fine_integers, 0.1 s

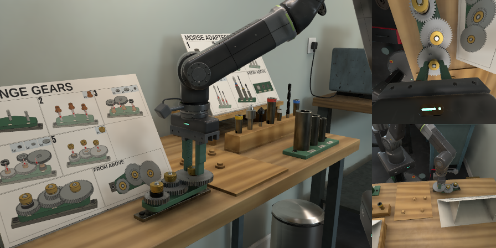R 574 107 62, 0 0 -100, 86 -50 0, 27. Camera 374 917 365, 25 -94 -23, -97 -26 0
57429,10677,6205,27220,15667,-36,2670

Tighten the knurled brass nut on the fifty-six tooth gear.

57462,10618,6248,29986,9268,76,4171
